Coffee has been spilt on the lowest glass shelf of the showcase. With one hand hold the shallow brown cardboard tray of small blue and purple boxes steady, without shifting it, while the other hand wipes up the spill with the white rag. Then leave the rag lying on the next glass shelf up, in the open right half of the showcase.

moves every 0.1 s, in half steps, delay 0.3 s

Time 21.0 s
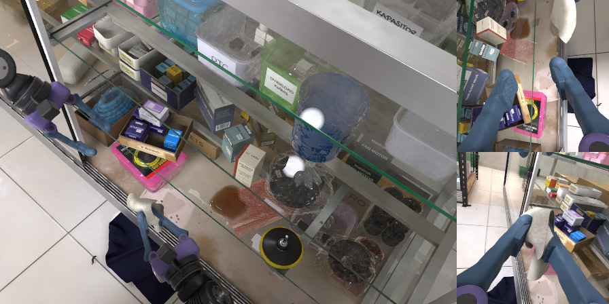C556 R476687338441503581581500559002e529653223 L452669367572568488461526412039e363638311

R527508488484508490500 L504536517488466499500
R529510488484508490500 L504538517489466502500
R533512489484510490500 L503538515489468502500
R539516492484510490500 L503538515490468500500
R542518495484510490500 L504538517490466500500
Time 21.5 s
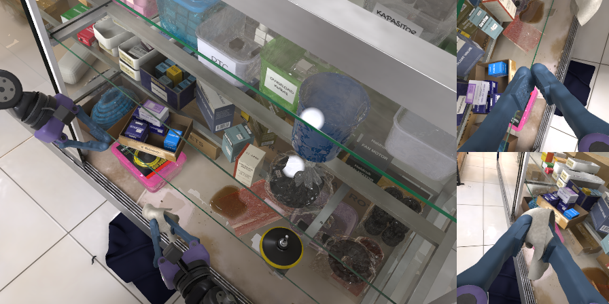C556 R483689335448520583585501553002e539651220 L453679372574567502488516402000e366643306

R549522499485512493500 L504536517488466499500
R557526503485512493500 L504536517488468499500
R558528505485512494500 L502536517489468502500
R560528506487512495500 L504536517489466502500
R560528508489512495500 L506536518489466502500
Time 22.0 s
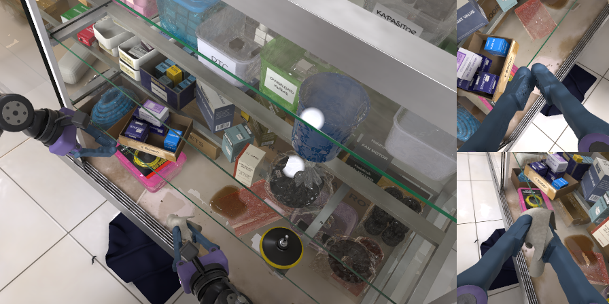C556 R495694333460536584590500543002e550645220 L454689376571568517519504402000e371648300

R555526513489512495500 L508536520490468500500
R548524521489510495500 L511536523490468500500
R540522530491508496500 L513536524489466502500
R528518539493506496500 L516534528489466502500
R516512545495504497500 L521532532490466500500e570518498
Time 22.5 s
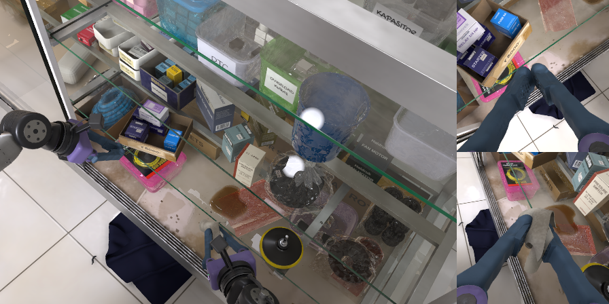C556 R511701336471548583594501533002e556640224 L456699381563571531549494413000e379653296

R510510547 L530530540492466500500e597520496
R506508546 L539528546492468500500e619514501
R502506546 L546526550492472500500e622500514
R502506546498502500500 L550522550494478501500e611488526
R503506548 L544520543498488502500e585482530
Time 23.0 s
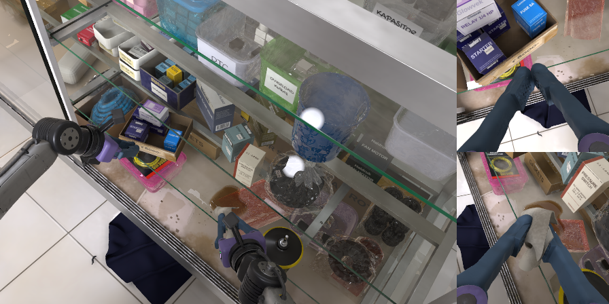C556 R517706348475552582596500529002e553635237 L462708391552575542573486434000e398658295

R504506546498500500500 L532518532
R502504537 L516516518
R502502529 L503514505
R500500516
hold
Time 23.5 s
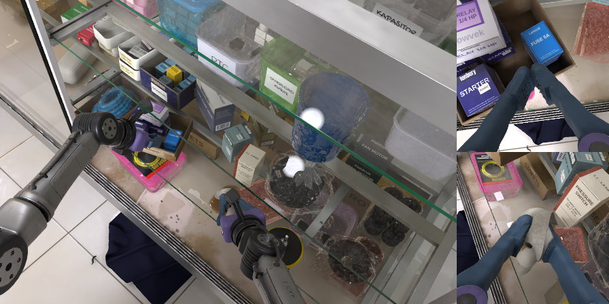C556 R517707360475553581596500530002e540632250 L473714402546576545581484444000e423656302

L500502500
hold
hold
L500504500
L500508500
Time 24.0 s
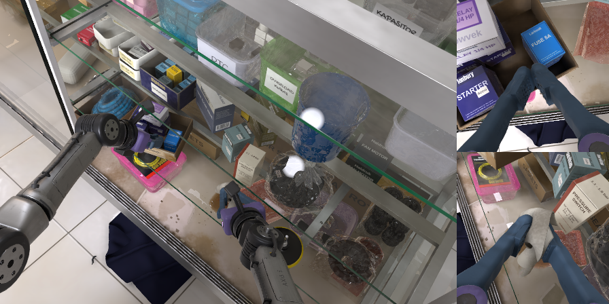C556 R517707363475553581596500529002e534631254 L474716402546576545581484444000e424655303

hold
hold
hold
hold
Re503492505
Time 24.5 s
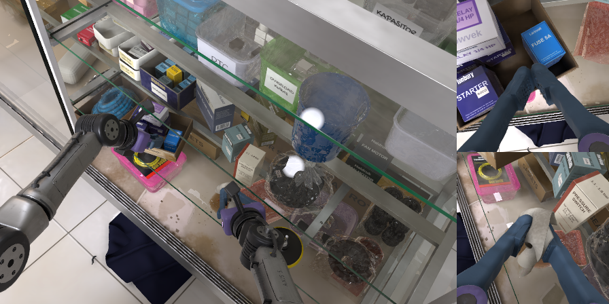C556 R517707363475553581596500529002e534631254 L474716402546576546581484444000e424655303

hold
R500502500
R499510496498500500500
R500522490497500497500
R508534481495502497500
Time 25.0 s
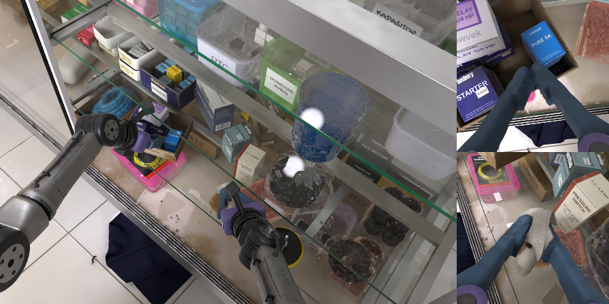C556 R517707363475553581596500529002e534630255 L474716402546576546581484444000e424655303

R516540477492504498500
R532534479494506499500
R545522482496508499500
R552514481498510500500
R548508478498510500500
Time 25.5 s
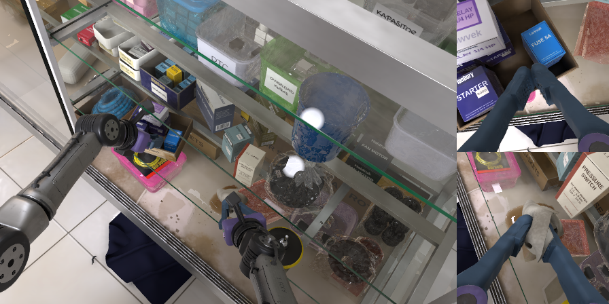C556 R520715359477557579596500528002e531632254 L474716402546576546581484444000e424655303

R518506473
R486506470500498500500
R462506479500492500500
R450508493498490500500
R443506505498490500500
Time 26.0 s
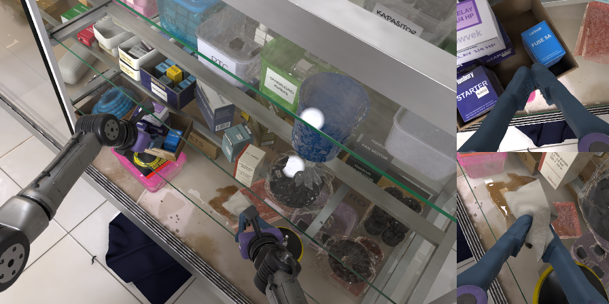C556 R529718353483559579598500521002e539634248 L474716402546576546581484444000e424655303

R444504510500490500500
R444502510500490500500
R445500514500490500500
R458490523500492500500e464482533
R476482531502496500500e465478535
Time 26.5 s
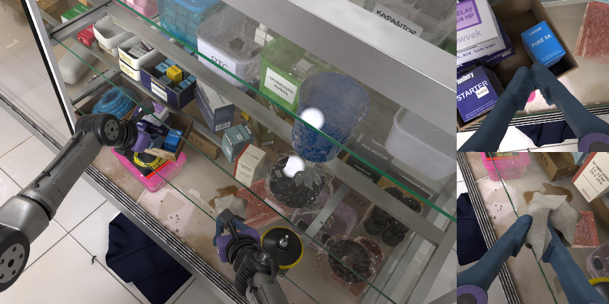C556 R515719352476559577595500530002e537635248 L474716402546576546581484444000e424655303

R508482528502502500500e477486521
R537490517502506500500e494494507
R553502502500508502500
R555508492500510500500
R556508488500510500500
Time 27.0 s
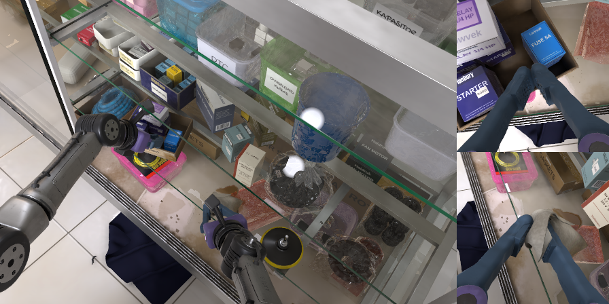C556 R510716358473558577594500533002e528632255 L474716402546576546581484444000e424655303

R555506486498510500500
R551506483498510500500
R547506476500510500500
R519506470500504500500
R485506468498498500500
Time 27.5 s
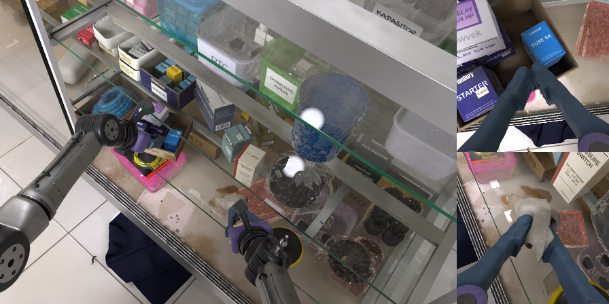C556 R523717356479558579597500525002e534632253 L474716402546576546581484444000e424655303

R459506480498492500500
R449506497500490500500
R441506507500490500500
R443504507498490500500
R458490511500492500500
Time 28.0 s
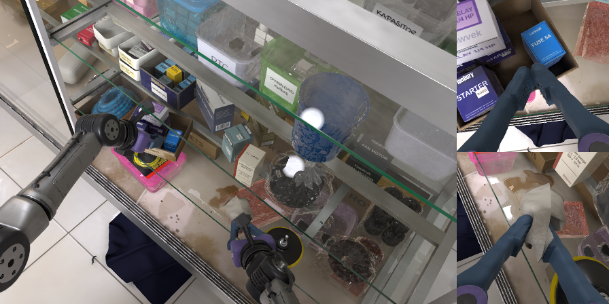C556 R523719349480559578597500525002e543635245 L474716402546576546581484444000e424655303

R478472514504496501500
R508456510507500504500
R538446503509506504500
R539452472509508504500
R523464436
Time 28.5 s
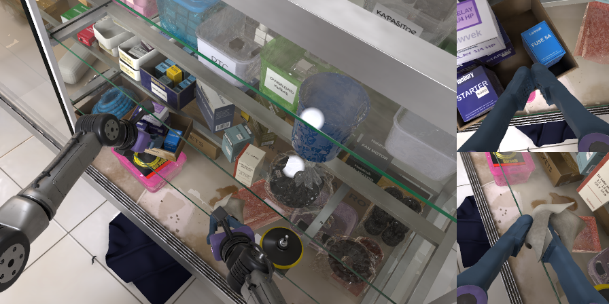C556 R513715352475558578595500531002e539634248 L474716402546576546581484444000e424655303

R512478429506502501500
R507486442504502501500
R502494466
hold
hold
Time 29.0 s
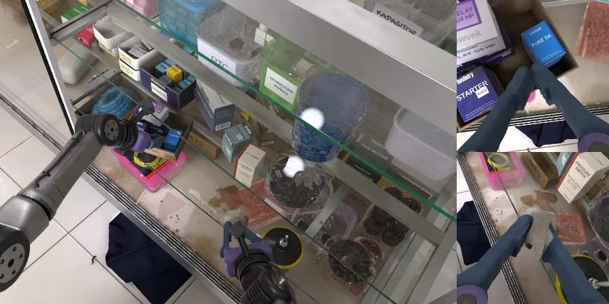C556 R520705340477552582596500527002e555638230 L474716402546576546581484444000e424655303

R500502500
hold
hold
R500500500
hold
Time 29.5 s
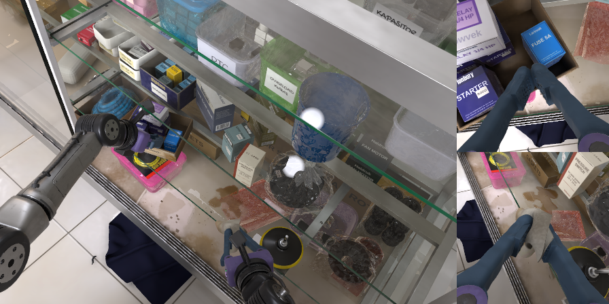C556 R520704337478552582597500526002e557639224 L474716402546576546581484444000e424655303

hold
hold
hold
hold
hold
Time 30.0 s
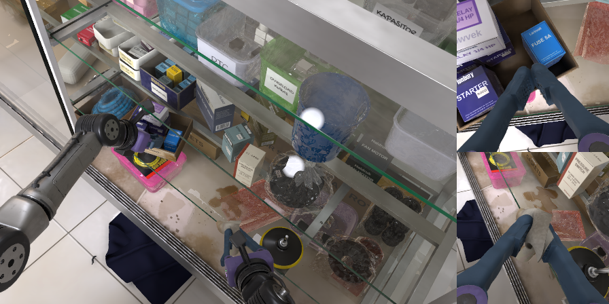C556 R520704337478552582596500526002e557639224 L474716402546576546581484444000e424655303

hold
hold
hold
hold
hold
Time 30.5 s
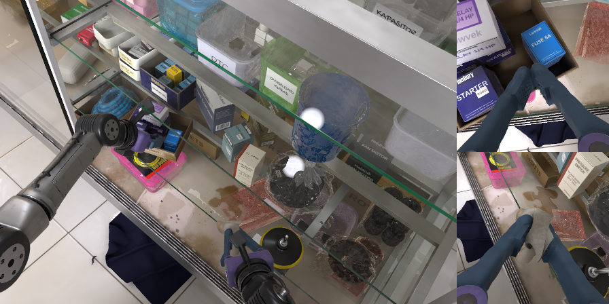C556 R520704337478552582596500526002e557639224 L474716402546576546581484444000e424655303

hold
hold
hold
hold
hold
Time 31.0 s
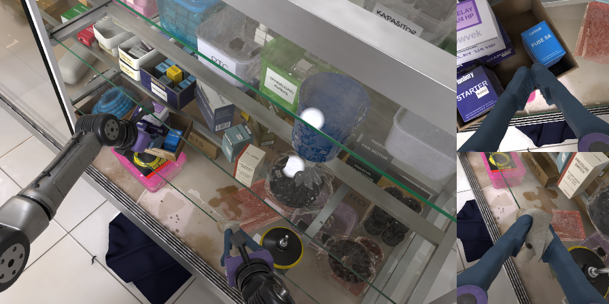C556 R520704337478552582596500526002e557639224 L474716402546576546581484444000e424655303

hold
hold
hold
hold
hold
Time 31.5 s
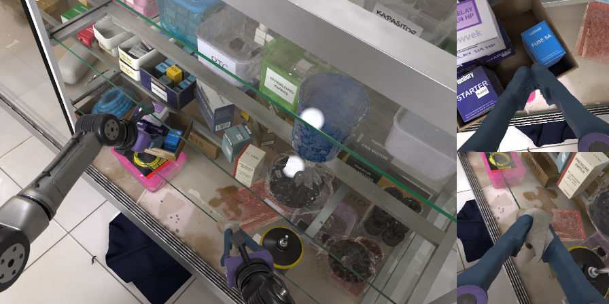C556 R520704337478552582596500526002e557639224 L474716402546576546581484444000e424655303

hold
Re502496502
Re506490508
Re511486513
Re511484515
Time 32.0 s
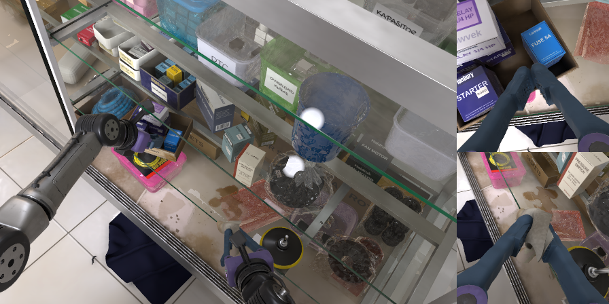C556 R520704337478552582596500526002e557639224 L474716402546576546581484444000e424655303

Re511482515
Re511482517
Re511482517
Re510480519
Re509476523
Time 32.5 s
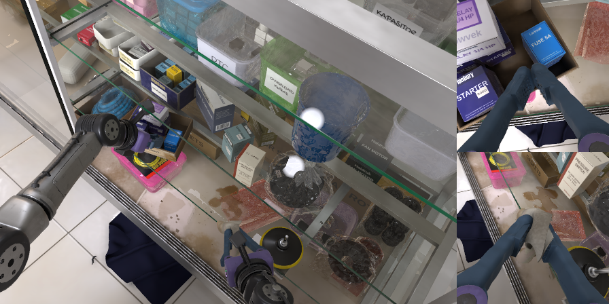C556 R520704337478552582596500526002e559635227 L474716402546576546581484444000e424655303

Re509474525
Re508472527
Re507468530
Re504464536
Re503458540
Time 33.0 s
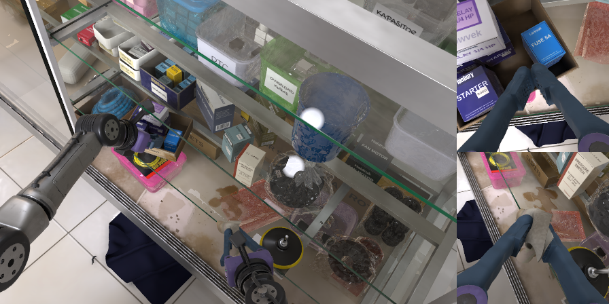C556 R520704337478552582596500526002e562630233 L474716402546576546581484444000e424655303

Re498458545
R504502509500504500500e488468544
R514506528500510500500e478486534
R522510548498516500500e466504531
R530516566498524500500e448510539
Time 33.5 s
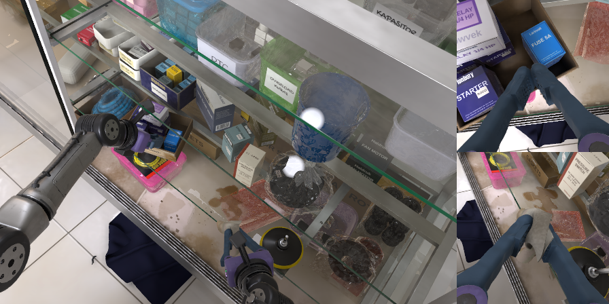C556 R520704337477552582596500526002e563620242 L474716402546576546581484444000e424655303

R536518576498528500500e430514545
R537518580498530500500e417522540
R535522570496530499500e404532533
R532528550494532499500
R523530524494528499500
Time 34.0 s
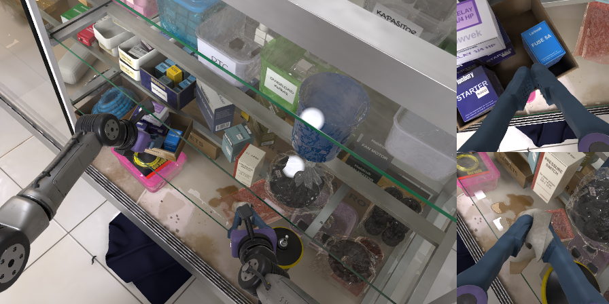C556 R528708354494553585600500507002e551620253 L474716402546576546581484444000e424655303

R509534496496516499500
R496534483496504501500
R483526484496496501500
R476516490496490499500
R468512495498486500500
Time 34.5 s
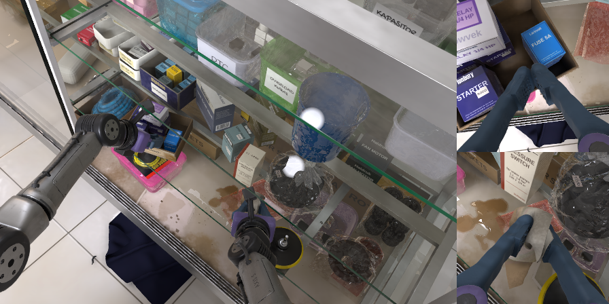C556 R533715361511556582599500486002e528629257 L474716402546576546581484444000e424655303

R467506499498484502500
R467504499498480500500
R466504496500476500500
R466504494500474502500
R464504494500474502500e500492508 Le500500500
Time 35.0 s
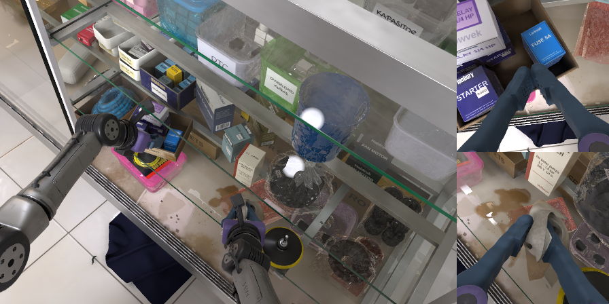C556 R527718359503558581600500496002e525631256 L474716402546576546581484444000e424655303

R463502491498474500500e477488509
R455502490498472500500e478490507
R459512482496474501500e493498505
R468512478496476501500e508496502
R480512473496480499500e519496498
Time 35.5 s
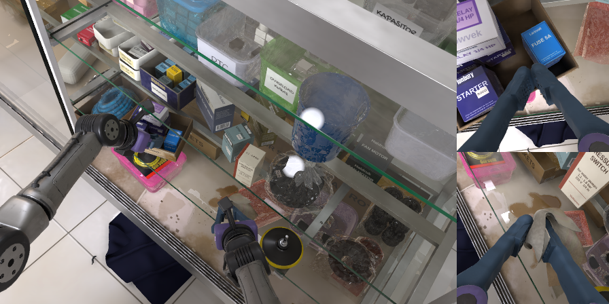C556 R516719358483559579598499521002e526630257 L474716402546576546581484444000e424655303

R491512475498486500500e521498497
hold
R499502496
hold
hold
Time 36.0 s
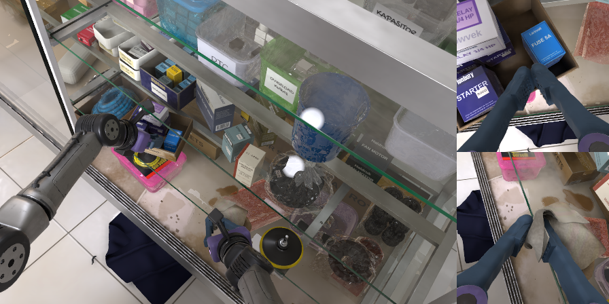C556 R510722352470561574593500538002e528630257 L474716402546576546581484444000e424655303

hold
R491500502500496500500
R479498503500492500500
R469496503500488500500
R463496502500486500500
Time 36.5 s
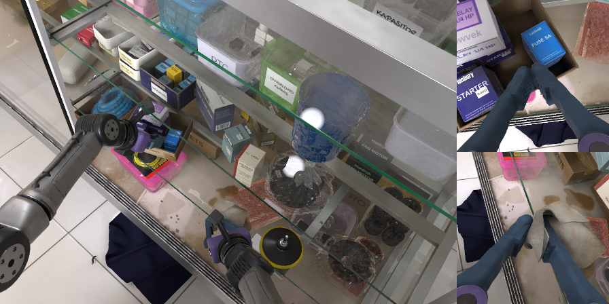C556 R510722352469561574592500538002e529629257 L474716402546576546581484444000e424655303

R460496497500482500500
R466496494500482500500
R491498502500496500500
R519498508500510500500
R532500512500516500500
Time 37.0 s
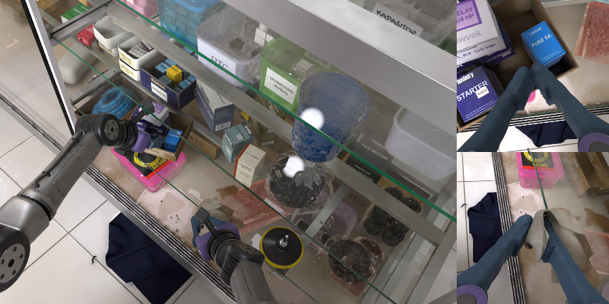C556 R501721352460560569586500550002e524630258 L474716402546576546581484444000e424655303

R536500512502518500500
R533500510502518500500
R533502508500516500500
R533500508500514500500
R531500507500516500500
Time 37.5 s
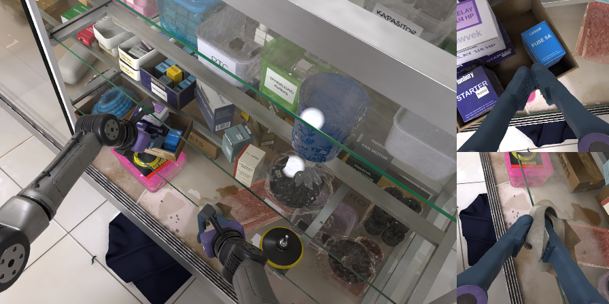C556 R506720354467560573591500541002e524630258 L474716402546576546581484444000e424655303

R532502505500516500500
R530502505500516500500
R528502504500514500500
R520500503502510500500
R510500502
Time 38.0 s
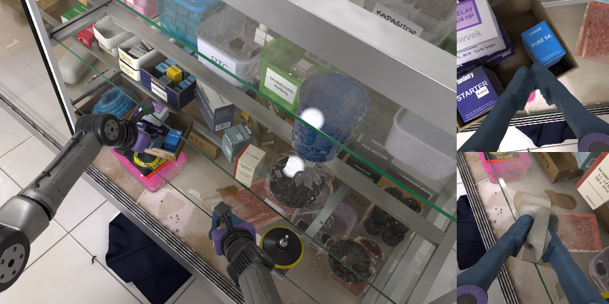C556 R515720356478560577596500527002e527631256 L474716402546576546581484444000e424655303

R502500500500502500500
hold
hold
hold
hold
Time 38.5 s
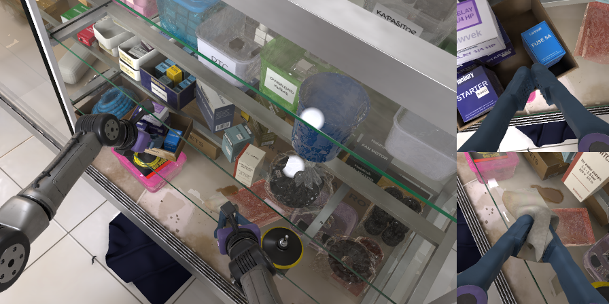C556 R518720356483559579598500521002e528632255 L474716402546576546581484444000e424655303

hold
R500502502
Re486494507
hold
hold
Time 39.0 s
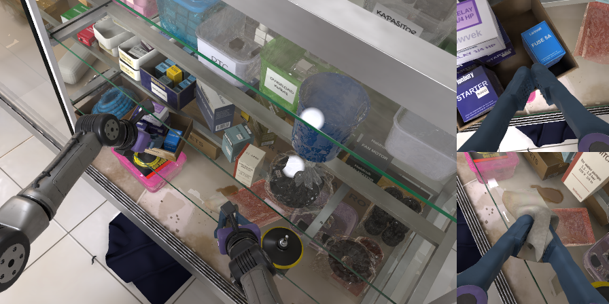C556 R519720356483559579598500521002e528632255 L474716402546576546581484444000e424655303

Re496494507
R502502500
R506500501500502500500
R510500500500506500500
R518500502500510500500
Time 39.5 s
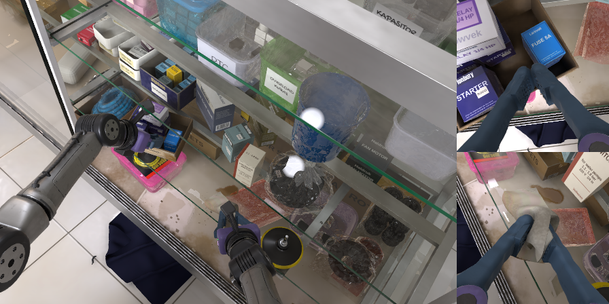C556 R518720356483559579598500521002e526631257 L474716402546576546581484444000e424655303

R524502501500512500500
R527504500500514500500
R529506500500516500500
R527506498500514500500
R524504495498510500500
